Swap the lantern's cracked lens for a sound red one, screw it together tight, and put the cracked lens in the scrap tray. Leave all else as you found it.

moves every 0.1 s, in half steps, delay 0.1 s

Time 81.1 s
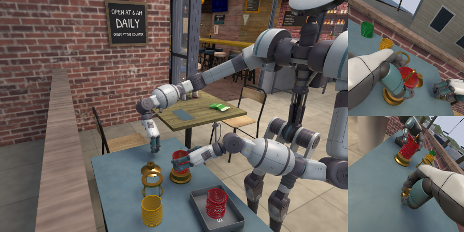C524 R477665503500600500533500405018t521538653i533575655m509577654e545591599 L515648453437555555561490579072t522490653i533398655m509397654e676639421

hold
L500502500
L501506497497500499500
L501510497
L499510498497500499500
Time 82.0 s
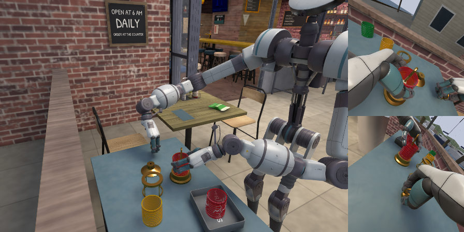C524 R477665503500600500533500405018t521538653i533575655m509577654e545591599 L514650452437556554561491579072t522490653i533398655m509397654e676639422

L498504497497500502500
L503506501493500504500
L505508504492500507500
L505508504491500508500
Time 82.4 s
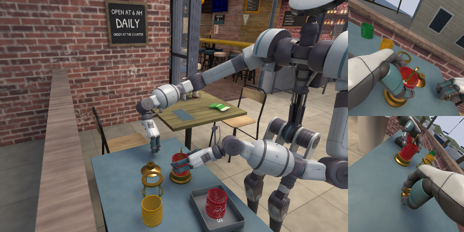C524 R477665503500600500533500405018t521538653i533575655m509577654e545591599 L514651452437556553561495579072t523490653i533398655m509398654e676640422

L505508504491500508500
L502504503
Lt498486500
hold
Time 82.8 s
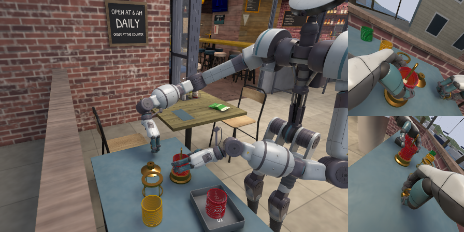C524 R477665503500600500533500405018t521538653i533575655m509577654e545591599 L515652453434556550561501579072t523490653i533398655m509398654e679641425

hold
L501502497t499491500i500504500m500504500
Lt500498500i500501500m500501500
L501500497t501500500i500499500m500499500
Lt500501500
L502500499i500498500m500499500
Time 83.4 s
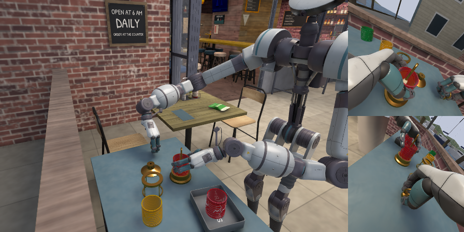C524 R477666503500600500533500405018t521538653i533575655m509577654e545591599 L515652452434556550561501579075t523492653i534397655m509397654e679641425

Lt499500500m500498500
Lt499503500i500496500m500496500
L502498499t499507500i500491500m500492500
L504496495t499510500i500489500m500489500e504496491
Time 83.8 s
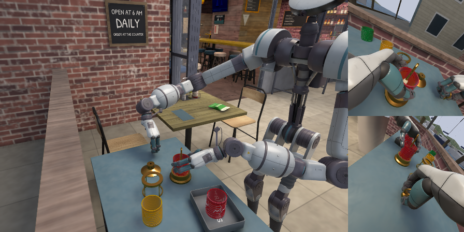C524 R477665503500600500533500405018t521538653i533575655m509577654e545591599 L515652452434556550561501579078t523494653i534395655m509395654e679642425

L509492492t499510500i500488500m500488500e508494486
L523480484t499509500i500489500m500489500e519492477
L536470474t500506500i500492500m500491500e530490468
L547458465499500498500t500502500e539484456
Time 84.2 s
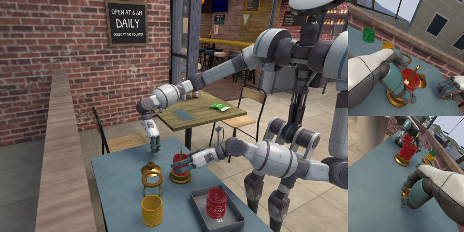C524 R477666503501600500533500405018t521538653i533575655m509577654e545591599 L519649449434556550561501579109t521508653i534379655m509379655e683640420

L549450461e536478448
L535446465494502494500
L512452474489504490500
L486454485485508486500
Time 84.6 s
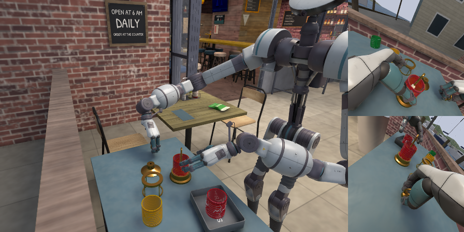C524 R478665503500600500533500405018t521538653i533575655m509577654e545591599 L528638442436560548561502579112t521508653i534376655m509376655e687635409

L467462492481508481500
L452474489477508477500
L442490488475510473500e399450468
L432504487475510473500e394448475
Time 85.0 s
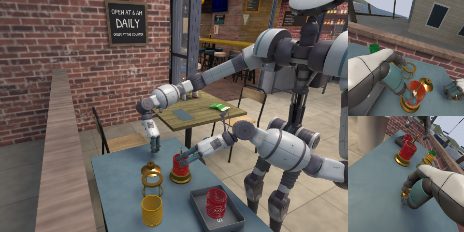C524 R477665503500600500533500405018t521538653i533575655m509577654e545591599 L522632439446573543565504576112t521508654i534376655m509376655e674628403

L428516485473510474500
L426524486473510474500
L426520486473510474500
L426522486473510474500
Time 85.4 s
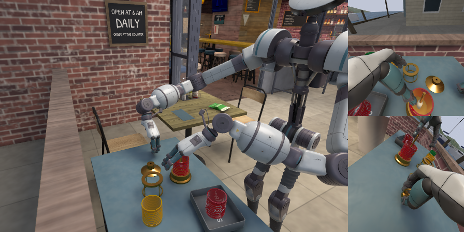C524 R477666503500600500533500405018t521538653i533575655m509577654e545591599 L507636436466589531572504569112t521508654i534376655m509376655e651618400

L426524486473510474500e400442520
L429524487474510476500e404442527
L433520489475508478500e411446535
L444520492477506481500e426456535
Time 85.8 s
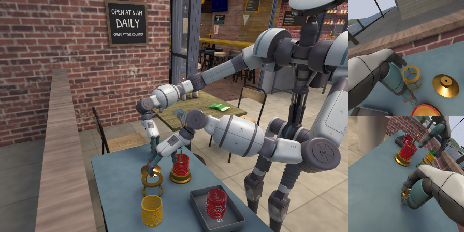C524 R477665503500600500533500405018t521538653i533575655m509577654e545591599 L492642432487598514578502563112t521508654i534376655m509376655e629605405

L456516494482506485500e442464532
L471510494488504491500
L482502497493502497500
L495504499497500499500
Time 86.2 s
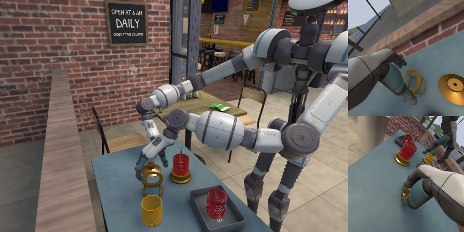C524 R477665503500600500533500405018t521538653i533575655m509577654e545591599 L482645430499600501581500559112t521508654i534376655m509376655e616597412

hold
hold
hold
L502510499i500501500m500502500
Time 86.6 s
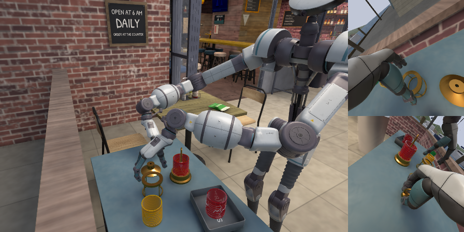C524 R477665503500600500533500405018t521538653i533575655m509577654e545591599 L482646429500600500581500559112t521508654i534376655m509376655e615597413

L501520497i500499500m499500500
L501534497t500496501i500501500m500502500
L501542497t500500499
L502538499t500500499i500499500m500501500
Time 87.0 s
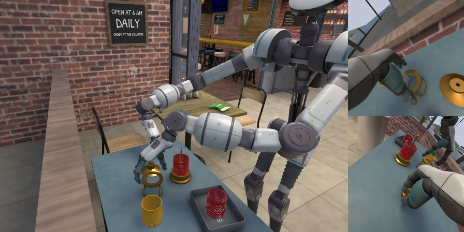C524 R477665503500600500533500405018t521538653i533575655m509577654e545591599 L482650429500600500581500559111t521508654i534376655m509376655e615598414

L500524500t500497500i500502500m500503500
Lt500499500i500501500m500501500
L500502500
Lm500499500
